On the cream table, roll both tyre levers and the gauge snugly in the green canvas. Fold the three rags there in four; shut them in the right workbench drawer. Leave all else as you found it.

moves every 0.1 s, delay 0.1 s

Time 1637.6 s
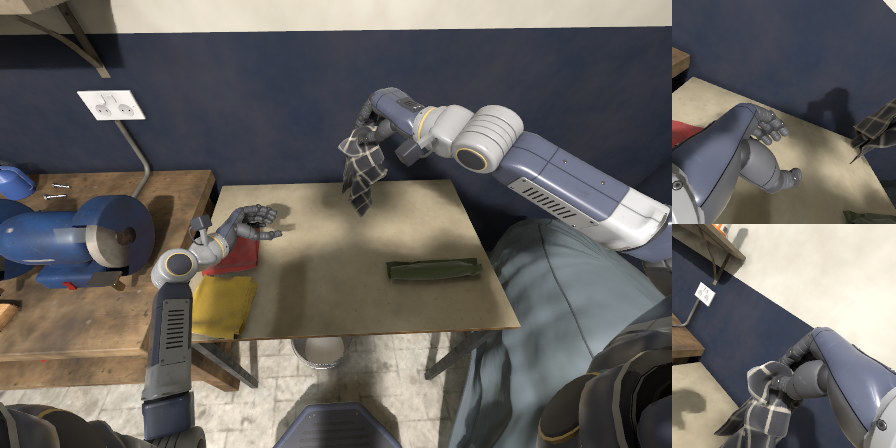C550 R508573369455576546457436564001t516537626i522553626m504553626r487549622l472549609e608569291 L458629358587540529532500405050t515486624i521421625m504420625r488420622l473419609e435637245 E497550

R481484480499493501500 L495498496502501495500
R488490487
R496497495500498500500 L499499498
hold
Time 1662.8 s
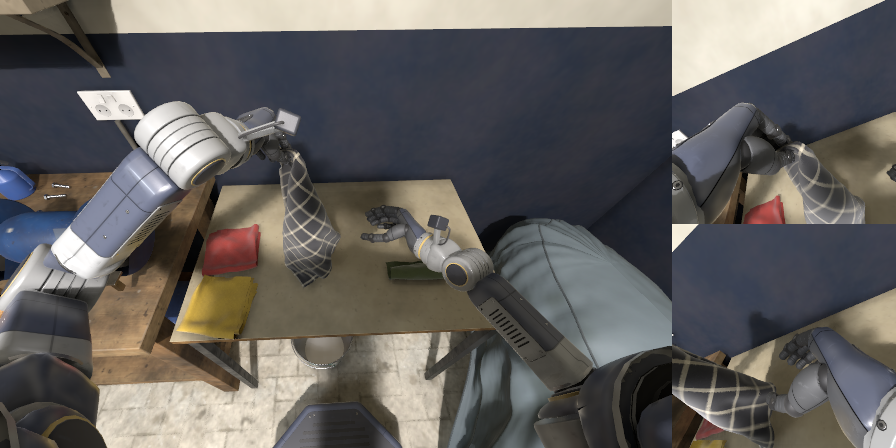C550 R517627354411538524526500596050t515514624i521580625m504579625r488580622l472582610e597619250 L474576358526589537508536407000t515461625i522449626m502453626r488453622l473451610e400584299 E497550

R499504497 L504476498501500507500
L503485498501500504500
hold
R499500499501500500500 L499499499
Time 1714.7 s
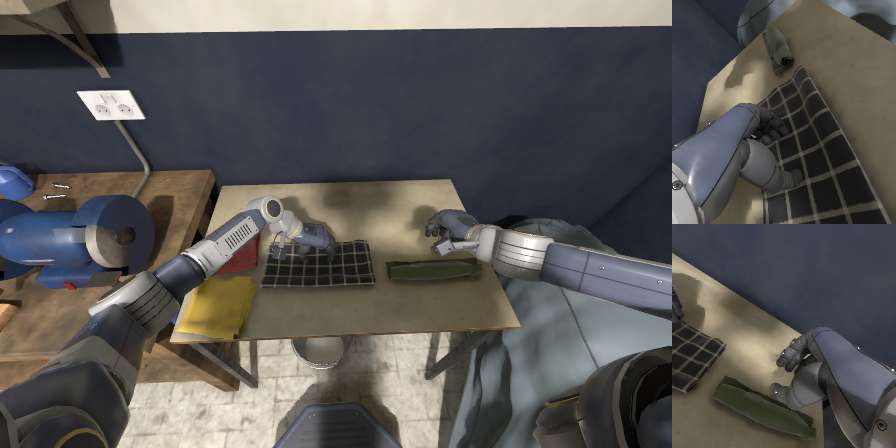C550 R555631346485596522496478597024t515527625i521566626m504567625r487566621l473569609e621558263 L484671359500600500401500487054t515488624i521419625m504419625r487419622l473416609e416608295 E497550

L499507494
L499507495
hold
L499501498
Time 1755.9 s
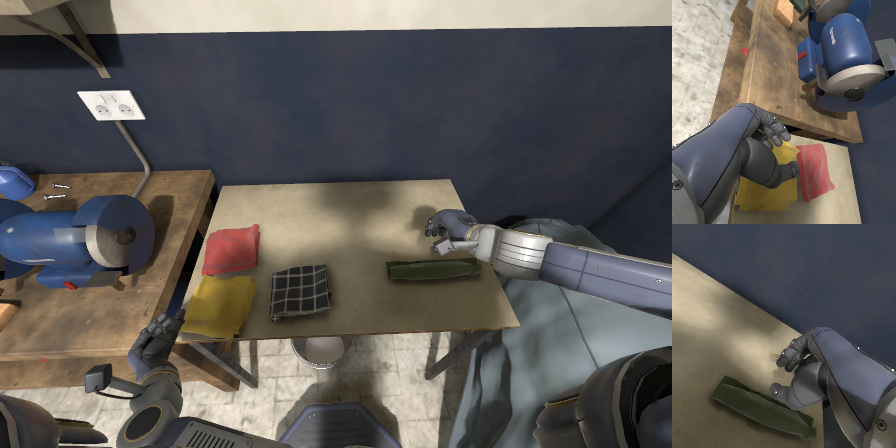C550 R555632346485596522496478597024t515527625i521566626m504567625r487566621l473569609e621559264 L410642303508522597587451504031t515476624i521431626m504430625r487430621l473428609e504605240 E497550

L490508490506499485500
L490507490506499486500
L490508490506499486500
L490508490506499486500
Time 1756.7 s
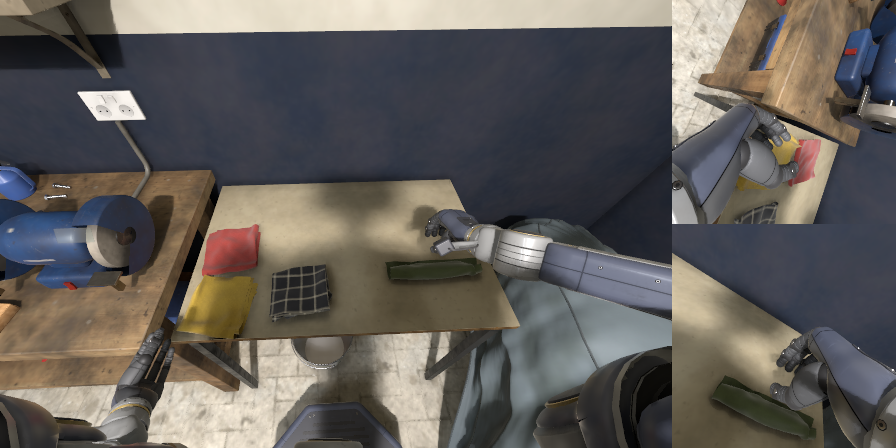C550 R555632346485596522496478597024t515527625i521566626m504567625r487566621l473569609e621559264 L402648295508499600555417494031t515476624i521431626m504430625r487430621l473428609e491620243 E497550

L490508490506499485500e482514505
L490508490506499485500e482513505
L490508490506499486500e483512497
L491508490506499486500e484511491
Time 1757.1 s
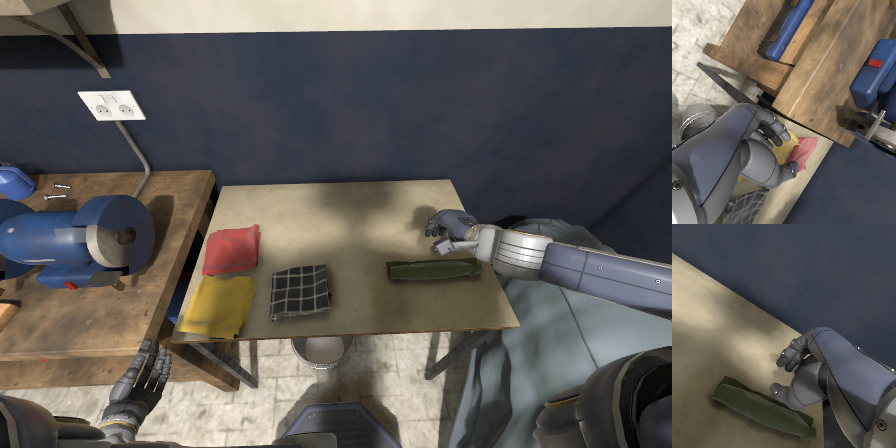C550 R555632346485596522496478597024t515527625i521566626m504567625r487566621l473569609e621559264 L398651291505489599538408488031t515476624i521431626m504430625r487430621l473428609e483626243 E497550

L491508490505499486500e484510494
L491508490506499485500
L491508490506498485500
L490508490506498486500
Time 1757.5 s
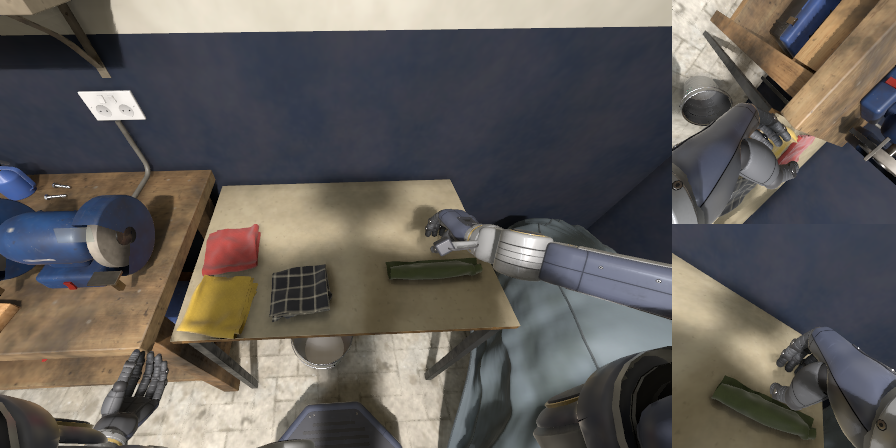C550 R555631346485596522496478597024t515527625i521566626m504567625r487566621l473569609e621559264 L394654287500480598517403480031t515476624i521431626m504430625r487430621l473428609e475630242 E497550

L491508491505499486500
L494505493504500490500
hold
L499500499
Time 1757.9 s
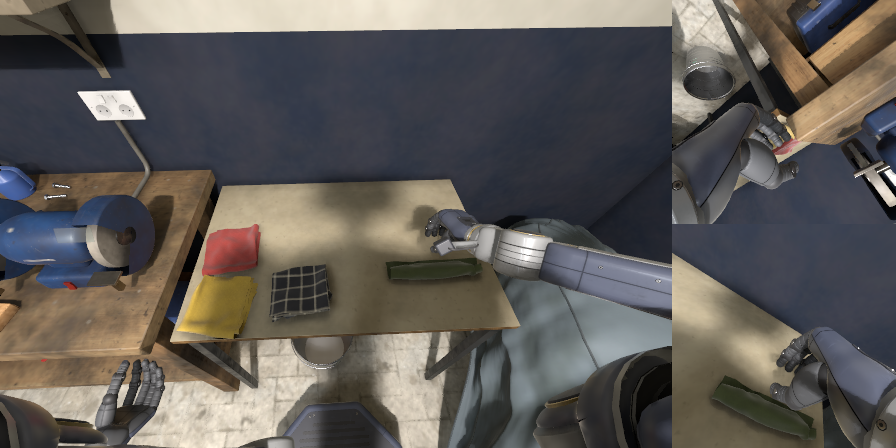C550 R555631346485596522496478597024t515527625i521566626m504567625r487566621l473569609e621559264 L391656284495474596501404474031t515476624i521431626m504430625r487430621l473428609e470632243 E497550

hold
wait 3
L500501499
hold
hold
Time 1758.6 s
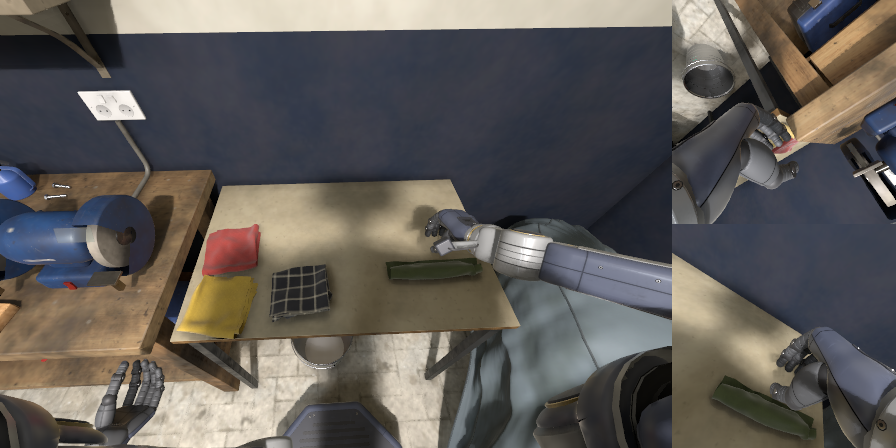C550 R555631346485596522496478597024t515527625i521566626m504567625r487566621l473569609e621559264 L391657284495474596501403474031t515476624i521431626m504430625r487430621l473428609e470632243 E497550

hold
B499503500
B496510500
B493519500
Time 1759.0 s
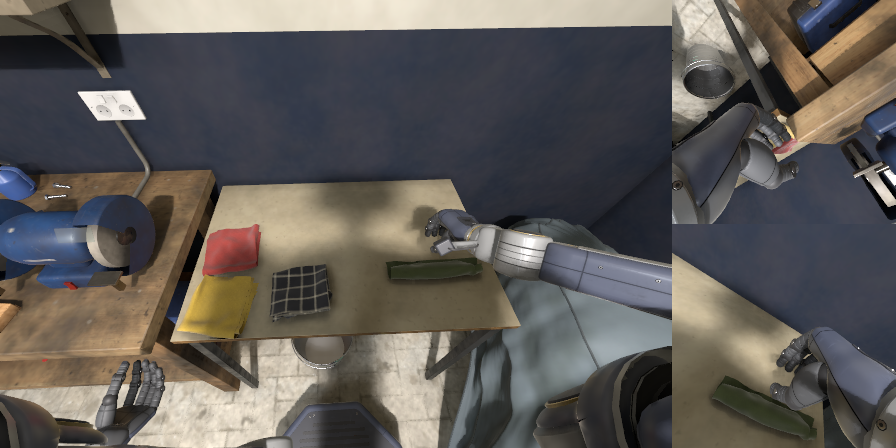C550 R554632346485596521496478597024t515527625i521566626m504567625r487566621l473569609e620558264 L390656284495474596501403474031t515476624i521431626m504430625r487430621l473428609e470632242 E497550

B490527500
B487534500
B483541500
B481547500
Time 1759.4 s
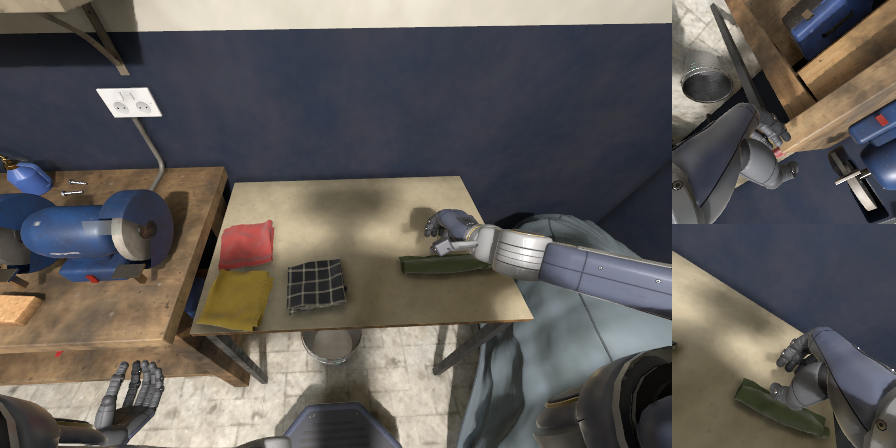C550 R554632346485596521495478597024t515527625i521566626m504567625r487566621l473569609e623559265 L391657284495474596501403474031t515476624i521431626m504430625r487430621l473428609e472632243 E497550

B480553500
B478557500
B476560500
B475563500
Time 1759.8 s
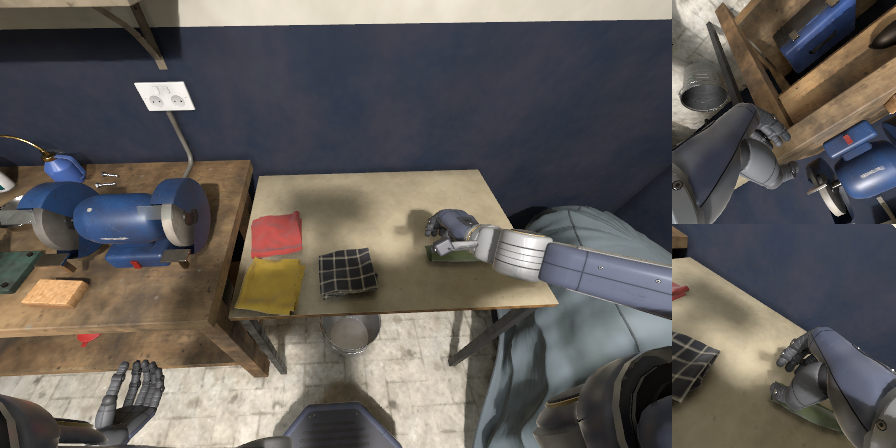C550 R555632346485597521496478597024t515527625i521566626m504567625r487566621l473569609e621559264 L391657284495474596501403474031t515476624i521431626m504430625r487430621l473428609e470632242 E497550

B475564500
B475564500
B475564500
B476562500
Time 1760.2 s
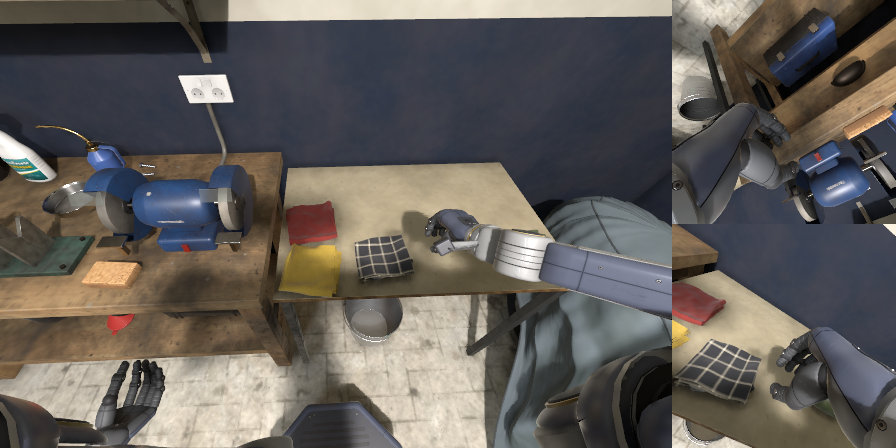C550 R555632346485596522496478597024t515527625i521566626m504567625r487566621l473569609e624559266 L391657285495474596501403474031t515476624i521431626m504430625r487430621l473428609e474632244 E497550

B477558500
B479554501
B481549500
B483543500
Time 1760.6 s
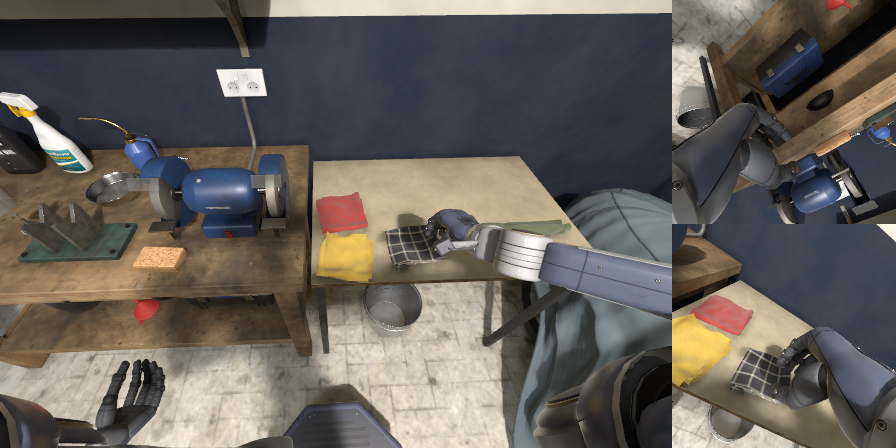C550 R555631346485597522496477597024t515527625i521566626m504567625r487566621l473569609e624559266 L391657285495474596501403474031t515476624i521431626m504430625r487430621l473428609e473632244 E497550

B486537500
B489530500
B492522500
B494513500
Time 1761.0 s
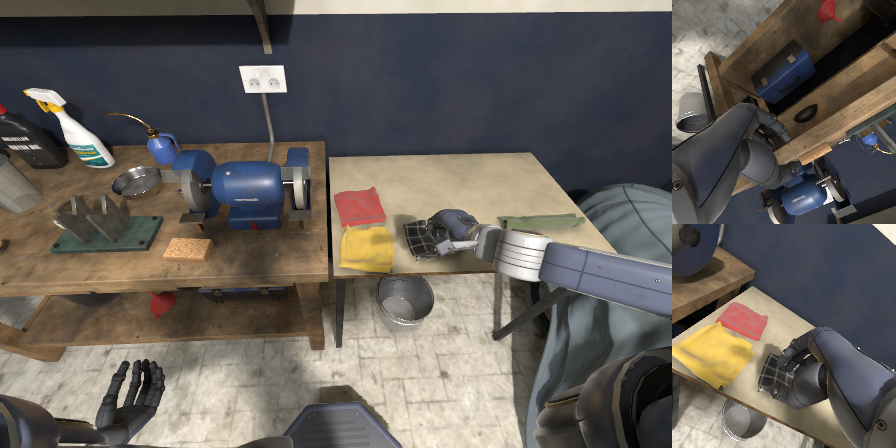C550 R555631346485597522496477597024t515527625i521566626m504567625r487566621l473569609e622559265 L392657285495474596501403474031t515476624i521431626m504430625r487430621l473428609e471632243 E497550

L502499500
hold
hold
hold
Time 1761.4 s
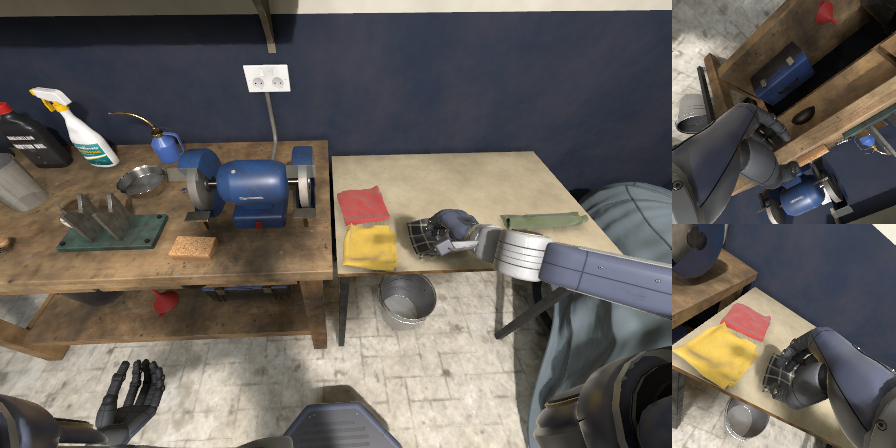C550 R555632346485596522496478597024t515527625i521566626m504567625r487566621l473569609e620559264 L391657284495474596501403474031t515476624i521431626m504430625r487430621l473428609e470632242 E497550

hold
hold
hold
hold
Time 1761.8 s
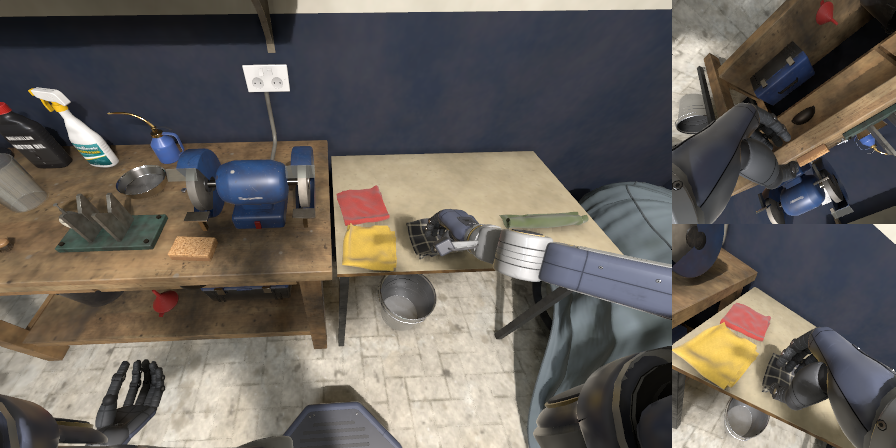C550 R555631346485596522496478597024t515527625i521566626m504567625r487566621l473569609e621559264 L391657285495474596501403474031t515476624i521431626m504430625r487430621l473428609e471632243 E497550

hold
hold
hold
R499503498e500504500 L499504499e500504500
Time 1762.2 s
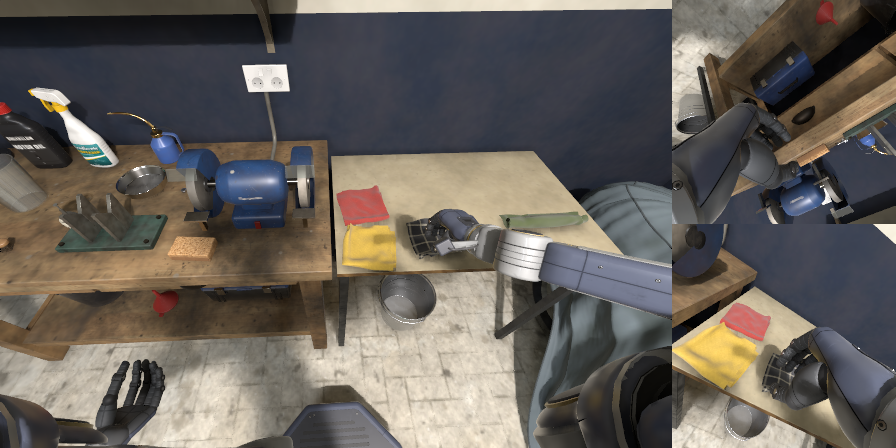C550 R555632346485597522496478597024t515527625i521566626m504567625r487566621l473569609e621559264 L391657284495474596501403474031t515476624i521431626m504430625r487430621l473428609e470632243 E497550

R499511498e500512500 L499512499e500512500
R500518499e500519500 L500519499e500519500
R500523500e500525500 L500524499e500521500
R499525499e500526500 L500525499e499521500
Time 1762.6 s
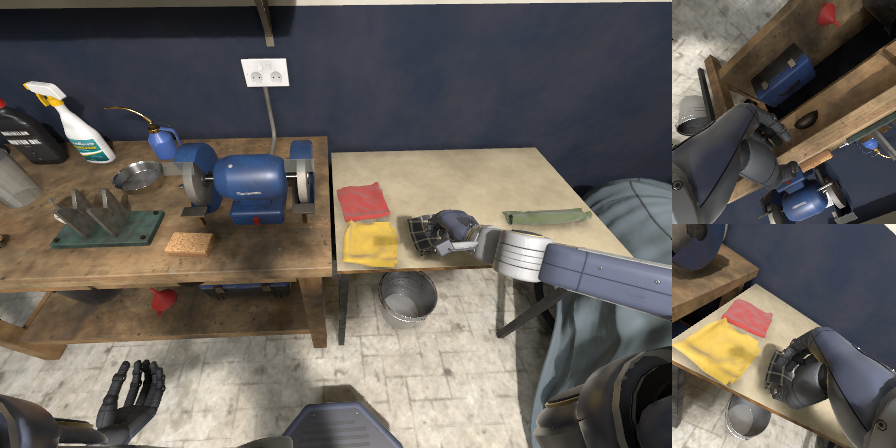C550 R555632346485596522496478597024t515527625i521566626m504567625r487566621l473569609e621560264 L391658285495474596501403474031t515476624i521431626m504430625r487430621l473428609e470632243 E497550

R499523498e500524500 L499523499e499521500
R499521499e500522500 L499521499e500521500
R499519499e500521500 L499520499e500521500
R499519499e500520500 L499520499e500521500
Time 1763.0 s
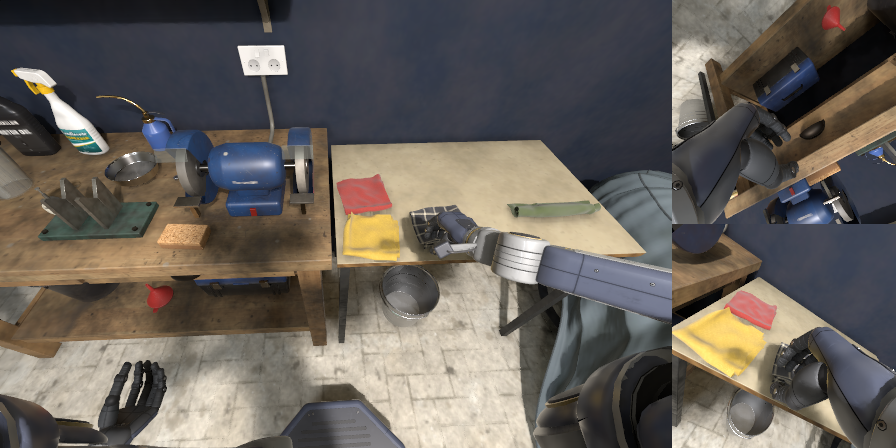C550 R555633346485596522496478597024t515527625i521566626m504567625r487566621l473569609e621561264 L391658284495474596501403474031t515476624i521431626m504430625r487430621l473428609e470632243 E497550

R500520499e500520500 L500520499e500521500
R500517499e500516501 L500517499e501521500
R500509499e500509501 L499511499e501517500
R499502499e500503500
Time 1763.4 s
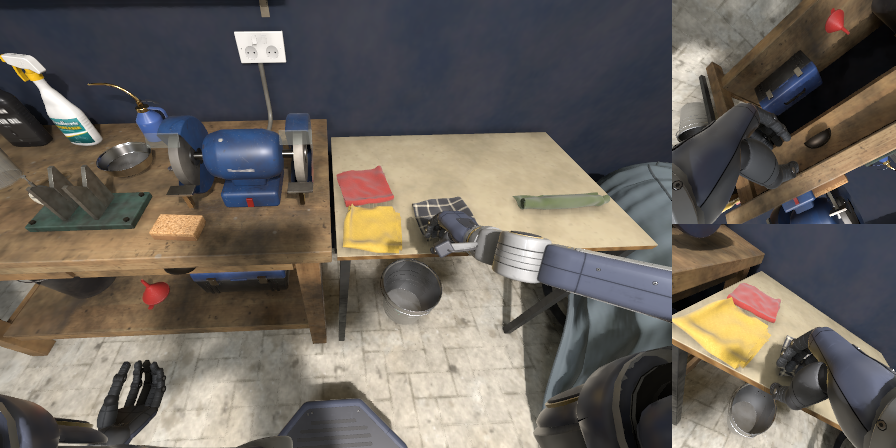C550 R555631346485596522496478597024t515527625i521566626m504567625r487566621l473569609e621558264 L391657284495474596501403474031t515476624i521431626m504430625r487430621l473428609e470632243 E497550

Re500501500 L500500499
hold
hold
hold
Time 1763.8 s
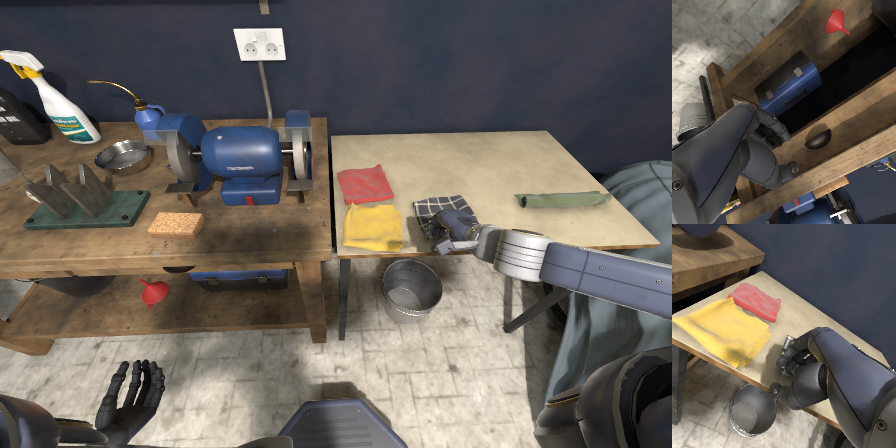C550 R555631346485596522496478597024t515527625i521566626m504567625r487566621l473569609e621559264 L391657284495474596501403474031t515476624i521431626m504430625r487430621l473428609e470632243 E497550

E507499
E527497
E550494
E561492
E549493
